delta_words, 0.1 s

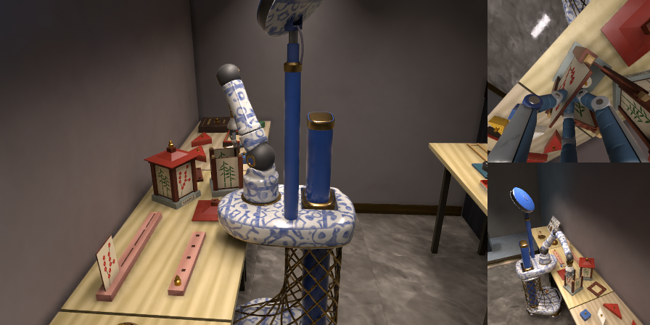R -56 693 1874, -1 100 -1, -98 -1 -17, 0, tips 0 -10 146, 5 4 146, -6 4 145. Base. Camera 920, -1 39 92, 100 3 0

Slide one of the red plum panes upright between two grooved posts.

R down 28 tipaway 0 open 36t500533475i476474472m520475478 B500500500
